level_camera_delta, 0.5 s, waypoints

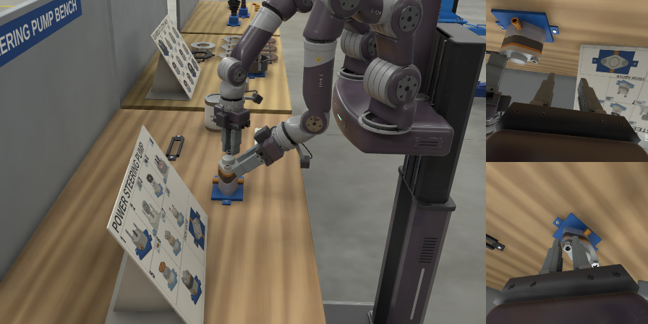R -19 620 1268, -1 100 -1, 74 0 -67, 22. L 9 581 1092, -75 65 15, -20 0 -98, 45. Base. Camera 729, 1 46 89, 100 -2 0

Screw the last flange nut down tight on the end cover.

R493500502501373500500 L500500500500500500500 B500500500
